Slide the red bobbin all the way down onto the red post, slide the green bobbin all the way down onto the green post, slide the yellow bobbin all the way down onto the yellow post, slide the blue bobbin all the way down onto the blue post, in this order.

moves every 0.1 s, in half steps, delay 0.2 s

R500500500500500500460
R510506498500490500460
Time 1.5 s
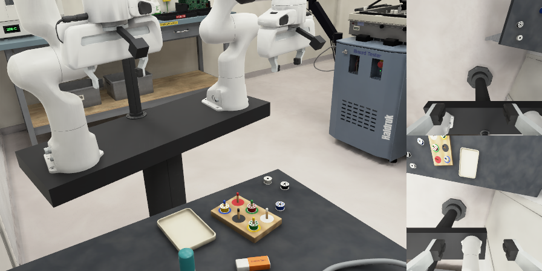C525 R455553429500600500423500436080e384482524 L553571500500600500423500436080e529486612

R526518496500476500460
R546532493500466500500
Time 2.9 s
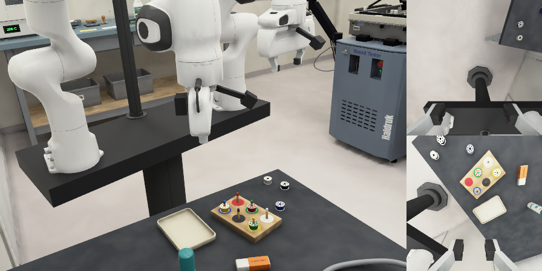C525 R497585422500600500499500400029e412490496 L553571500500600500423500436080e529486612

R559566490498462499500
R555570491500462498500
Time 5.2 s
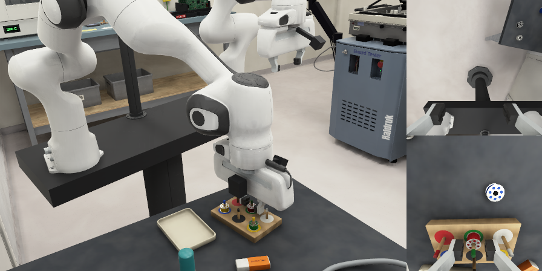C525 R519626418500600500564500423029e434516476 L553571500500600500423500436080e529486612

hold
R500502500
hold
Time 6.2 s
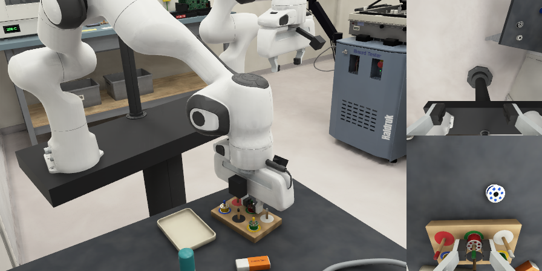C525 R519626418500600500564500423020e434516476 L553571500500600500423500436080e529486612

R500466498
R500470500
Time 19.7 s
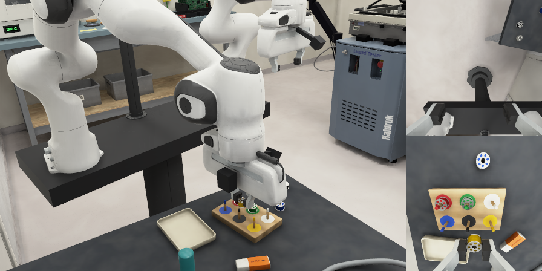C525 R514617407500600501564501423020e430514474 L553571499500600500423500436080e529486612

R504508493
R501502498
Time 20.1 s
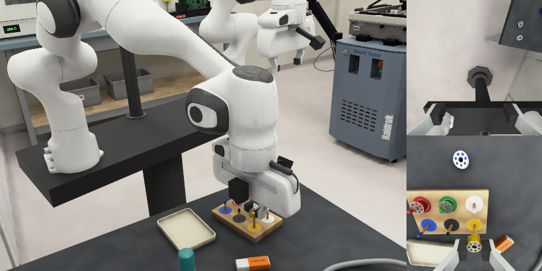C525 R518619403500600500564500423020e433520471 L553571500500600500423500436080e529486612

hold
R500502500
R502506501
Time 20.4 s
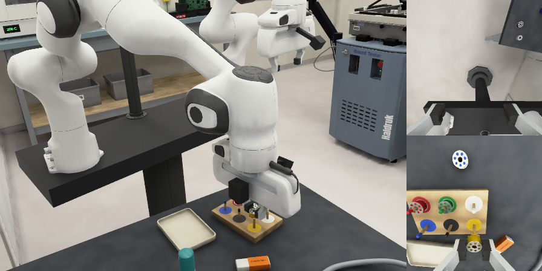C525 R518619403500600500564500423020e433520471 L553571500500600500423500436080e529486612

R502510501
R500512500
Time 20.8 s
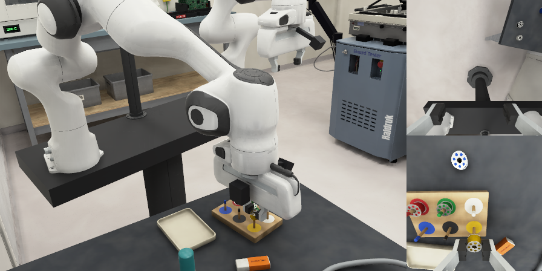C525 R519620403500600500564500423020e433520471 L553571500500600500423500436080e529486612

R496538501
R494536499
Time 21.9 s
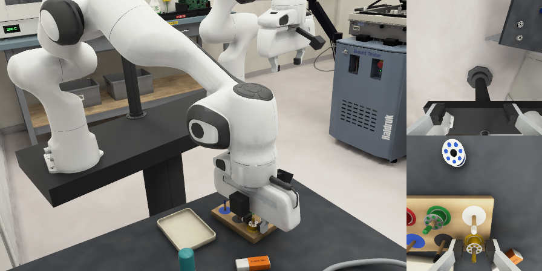C525 R519627403500600500564500423029e434523469 L553571500500600500423500436080e529486612

R500460500
R501460504
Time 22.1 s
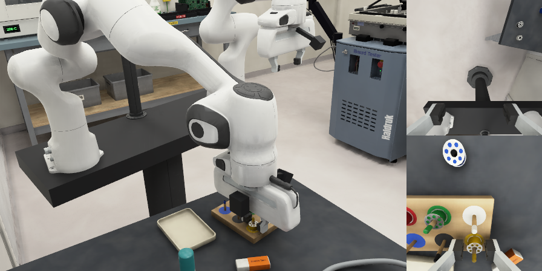C525 R519626403500600500564500423029e434523470 L553571499500600500423500436080e529486612

R512468516
R529482534
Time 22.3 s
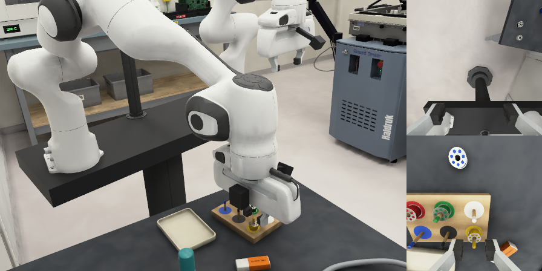C525 R519622403500600500564500423029e433521470 L553571500500600500423500436080e529486612

R549496556
R558504570
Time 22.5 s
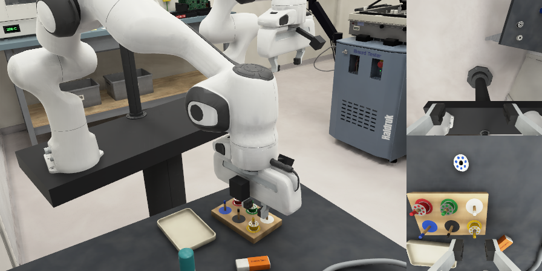C525 R520618404501600500564499423029e433519472 L553571500500600500423500436080e529486612

R559514572
R549522560
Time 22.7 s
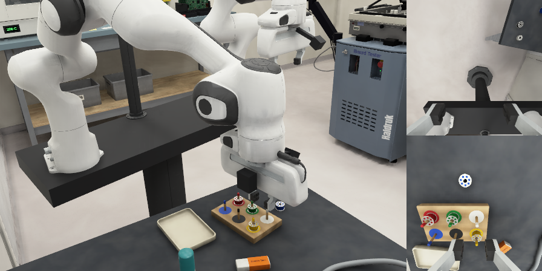C525 R525617410501600500564500423029e435519474 L553571500500600500423500436080e529486612

R529524536
R514522517
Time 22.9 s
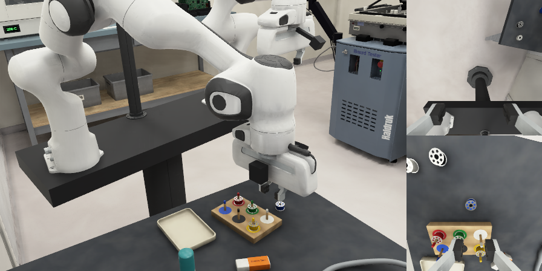C525 R531618418500600500564500423029e438520476 L553571500500600500423500436080e529486612

R505512505
R502504501 L500500500
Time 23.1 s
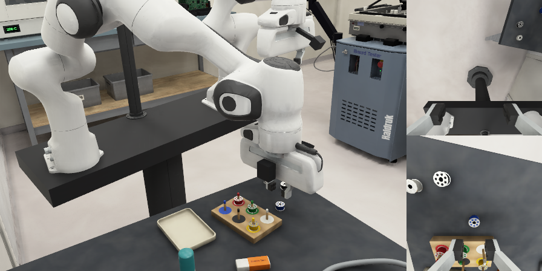C525 R535621423500600500564500423029e440521477 L553571500500600500423500436080e529486612

hold
hold
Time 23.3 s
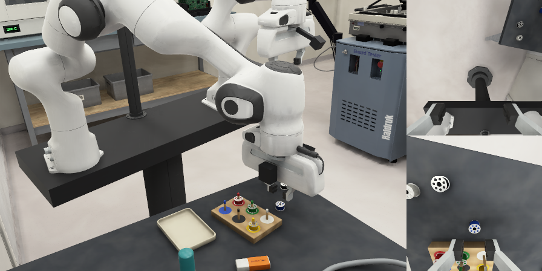C525 R536623423500600500564500423029e441522477 L553571500500600500423500436080e529486612

hold
hold
R500514500
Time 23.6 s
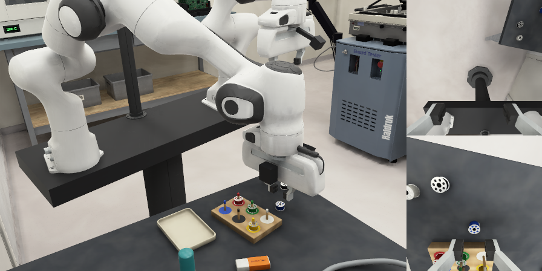C525 R536623423500600500564500423029e441522477 L553571500500600500423500436080e529486612

R500526500e511512502
R500534500
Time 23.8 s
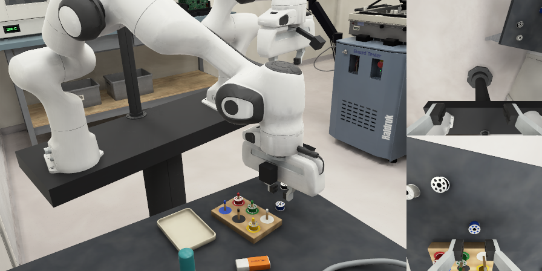C525 R536623423501600500564500423029e441522477 L553571500500600500423500436080e529486612

R500526500
R500518498
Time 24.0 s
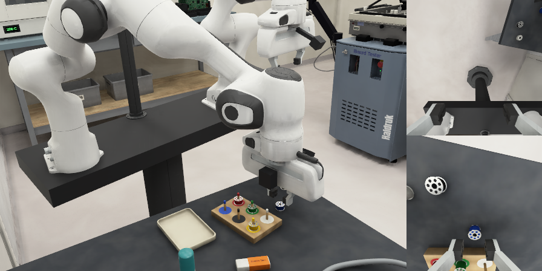C525 R536627423500600500564500423029e442524477 L553571500500600500423500436080e529486612

R500512500
R500506500
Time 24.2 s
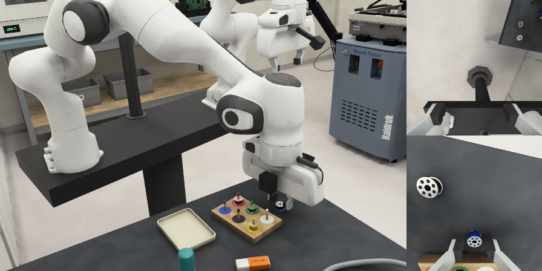C525 R536629423500600500564500423029e442525477 L553571500500600500423500436080e529486612

hold
hold
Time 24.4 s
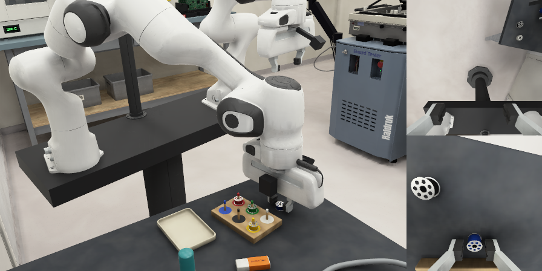C525 R536630423500600500564500423029e443526476 L553571500500600500423500436080e529486612

R500500500500500500480
hold
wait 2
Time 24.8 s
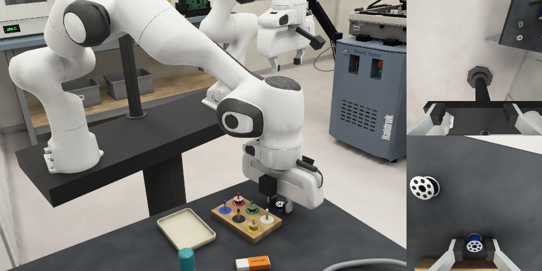C525 R536630423500600500564500423029e443526476 L553571500500600500423500436080e529486612

hold
hold
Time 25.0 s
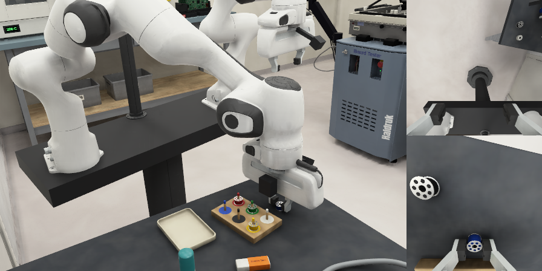C525 R536630423500600500564500423020e443526476 L553571500500600500423500436080e529486612

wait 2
R500488500
R498472500
R489458498
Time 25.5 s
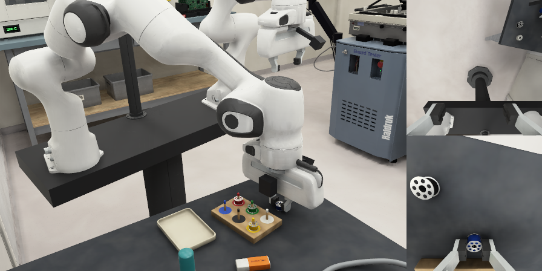C525 R536630423500600500564500423019e443526476 L553571500500600500423500436080e529486612

R475454498
R451454491
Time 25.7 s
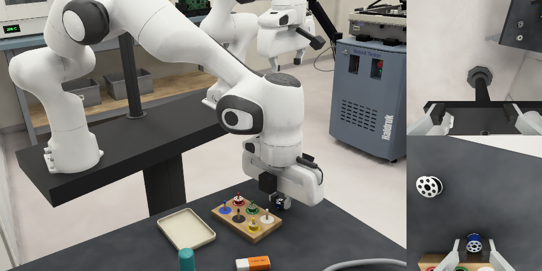C525 R535627423501600500564499423019e442524477 L553571500500600500423500436080e529486612

R427460489
R412476486
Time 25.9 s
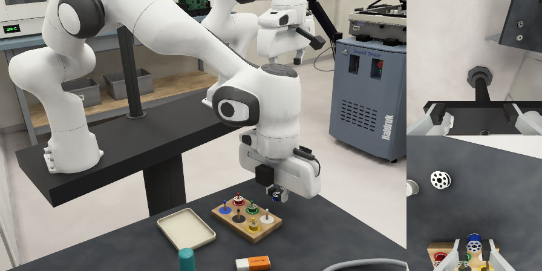C525 R533623423500600500564499423019e439520478 L553571500500600500423500436080e529486612

R411488489
R419500489
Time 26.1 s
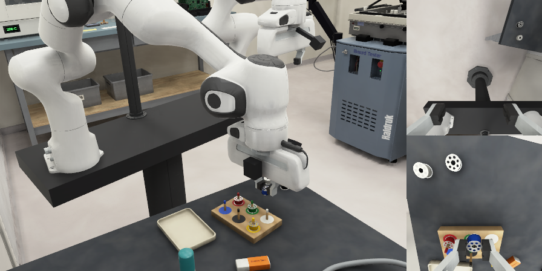C525 R525618422501600499564499423019e434514479 L553571500500600500423500436080e529486612

R432506490
R453514493
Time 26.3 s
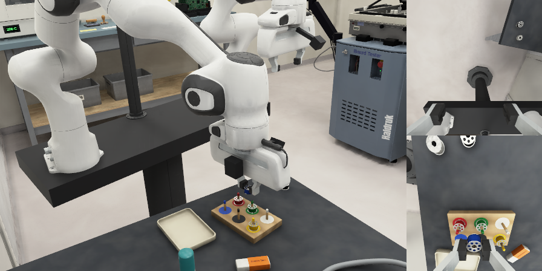C525 R515617421501600500564499423019e429508480 L553571500500600500423500436080e529486612

R476514495
R492510500
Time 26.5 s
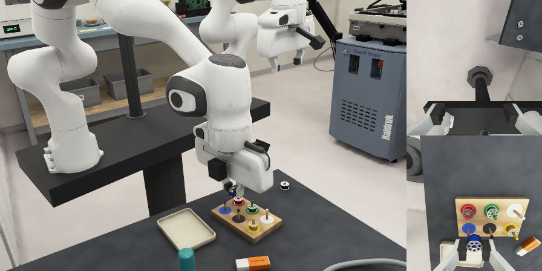C525 R507617419501600500564499423019e425505480 L553571500500600500423500436080e529486612

hold
R500500500
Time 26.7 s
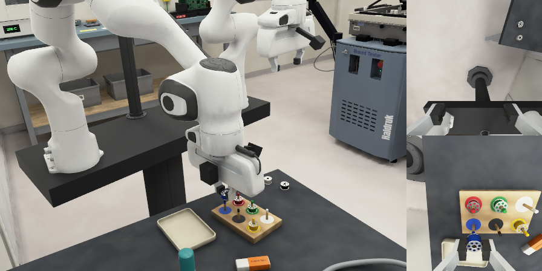C525 R504619419500600500564500423019e424505480 L553571500500600500423500436080e529486612

hold
hold
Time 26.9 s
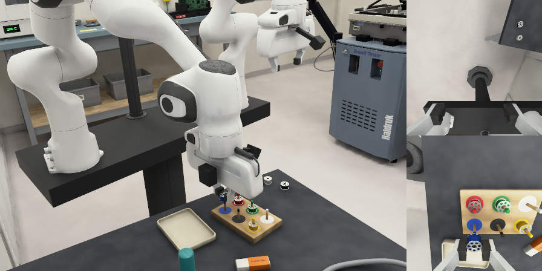C525 R504619419500600500564500423019e424505480 L553571500500600500423500436080e529486612

R500506500
R500512500
R500520500
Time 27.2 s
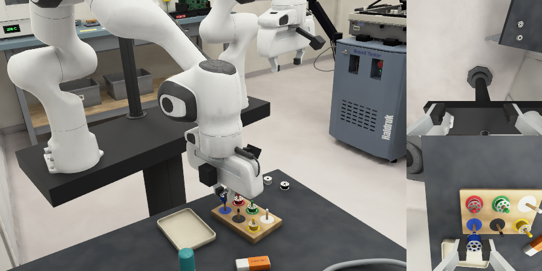C525 R504619419500600500564500423019e424505480 L553571500500600500423500436080e529486612

R500524500
R500524500
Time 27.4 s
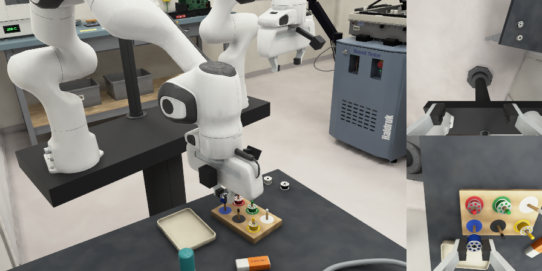C525 R504620419500600500564500423019e425505479 L553571500500600500423500436080e529486612

R500522500
R502514500
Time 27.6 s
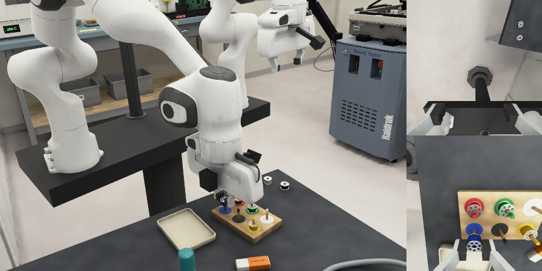C525 R504623419500600500564500423019e426507478 L553571500500600500423500436080e529486612

R502508500500500500510
hold
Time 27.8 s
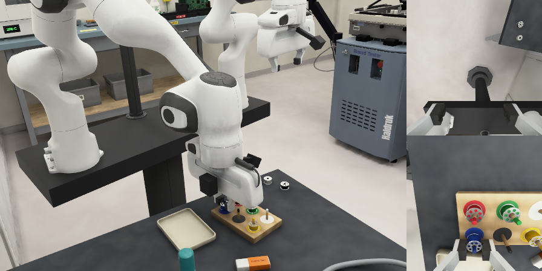C525 R504626419500600500564500423019e426508478 L553571500500600500423500436080e529486612

hold
hold
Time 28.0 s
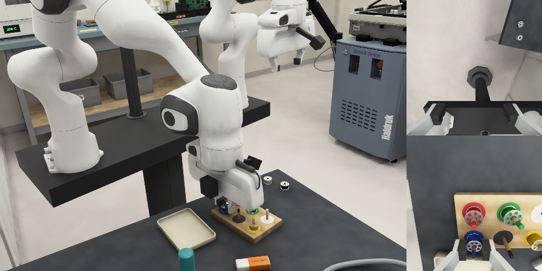C525 R504626419500600500564500423019e427508477 L553571500500600500423500436080e529486612

hold
hold
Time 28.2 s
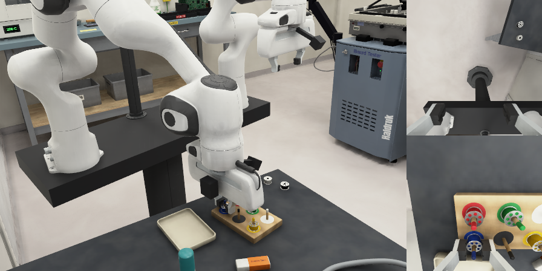C525 R504627419500600500564500423019e427508477 L553571500500600500423500436080e529486612

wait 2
R500488500
R500472500
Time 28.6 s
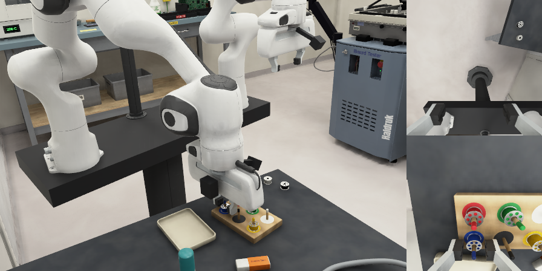C525 R504627419500600500564500423029e427508477 L553571500500600500423500436080e529486612

R500460500
R498456500
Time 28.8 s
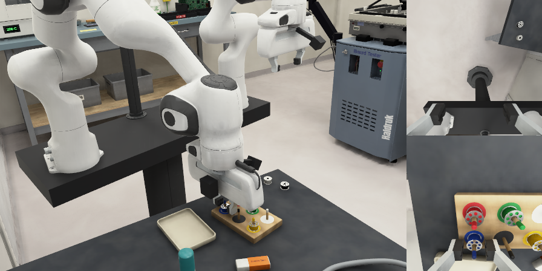C525 R504626419500600500564500423029e427508477 L553571499500600500423500436080e529486612

R495446503
R493436506
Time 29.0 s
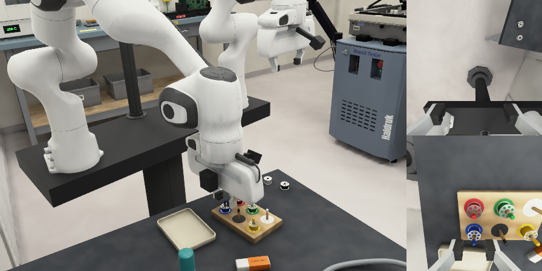C525 R504621419500600500564500423029e425506479 L553571500500600500423500436080e529486612

R486430512
R479432517
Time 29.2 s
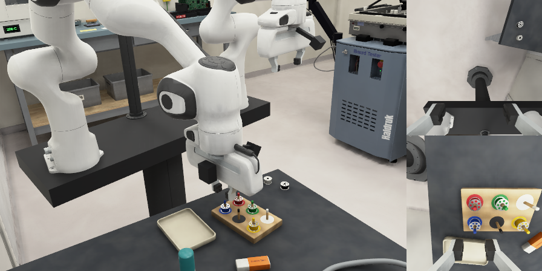C525 R504616419500600500564500423029e423503481 L553571499500600500423500436080e529486612

R478450518
R481474517
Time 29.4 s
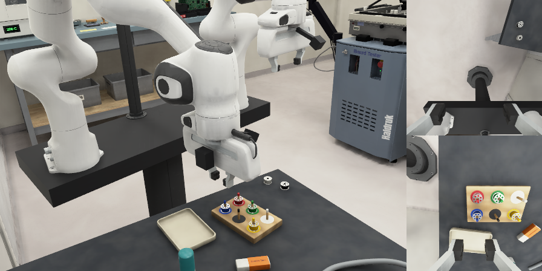C525 R503608420500600500564500423029e420499484 L553571500500600500423500436080e529486612

R488492509
hold
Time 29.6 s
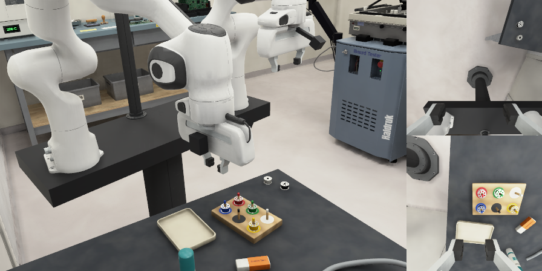C525 R500602423501600500564499423029e417496488 L553571500500600500423500436080e529486612

R500500500
hold
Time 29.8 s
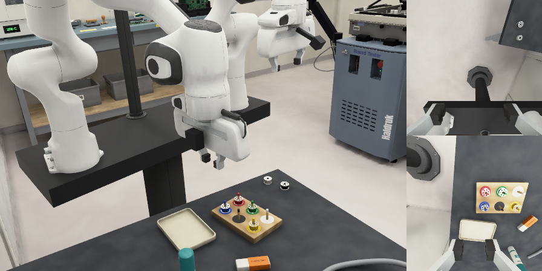C525 R498601424500600500564500423029e416494489 L553571500500600500423500436080e529486612

hold
hold
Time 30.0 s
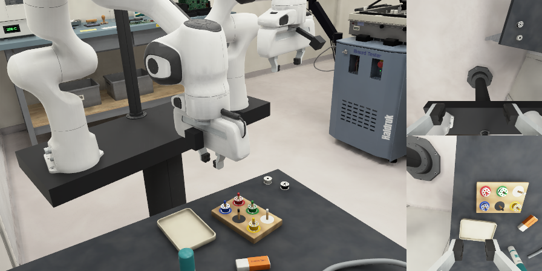C525 R498601424500600500564500423029e416494489 L553571500500600500423500436080e529486612

hold
hold
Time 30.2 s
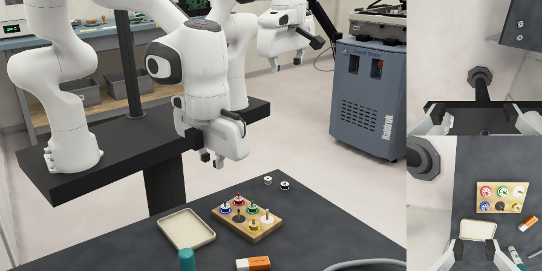C525 R498601424500600500564500423029e416494489 L553571500500600500423500436080e529486612

hold
hold
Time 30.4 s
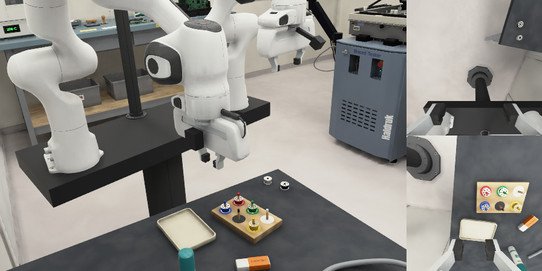C525 R498601424500600500564500423029e416494489 L553571500500600500423500436080e529486612

hold
hold
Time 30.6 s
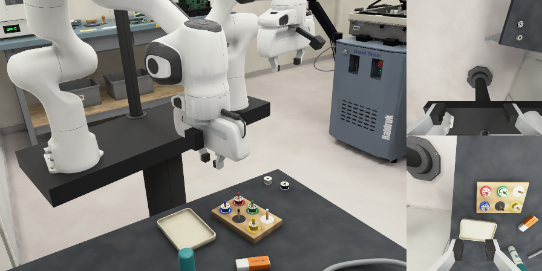C525 R498601424500600500564500423029e416494489 L553571500500600500423500436080e529486612

done
